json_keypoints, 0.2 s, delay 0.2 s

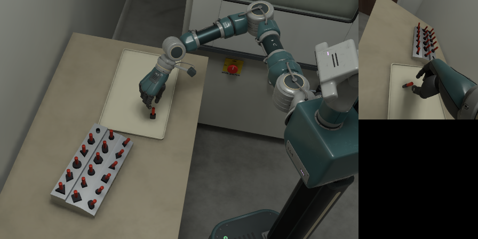R 398 -449 893, 1 0 -100, 87 50 1, 12, tips 15 28 125, 15 66 126, 7 44 74, -10 40 66, -21 39 60. Base. Camera 803 566 2213, -28 -55 -79, -94 34 10
{"arm": {"points": [397.3, -449.4, 1013.4, 384.4, -457.4, 893.3, 412.0, -441.5, 893.5], "thumb": [14.7, 28.0, 124.6], "index": [15.0, 65.9, 125.8], "middle": [6.7, 43.7, 73.7], "ring": [-10.1, 40.1, 66.1], "little": [-21.5, 38.9, 59.9]}, "base": [0.0, 0.0, 0.000]}

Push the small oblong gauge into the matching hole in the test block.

{"arm": {"points": [397.9, -449.7, 1008.6, 384.4, -457.8, 888.6, 412.3, -441.8, 888.7], "thumb": [14.7, 27.3, 124.3], "index": [14.9, 65.7, 125.8], "middle": [6.6, 43.8, 73.7], "ring": [-10.2, 40.0, 66.1], "little": [-21.2, 38.9, 60.0]}, "base": [-0.1, -0.1, 0.000]}
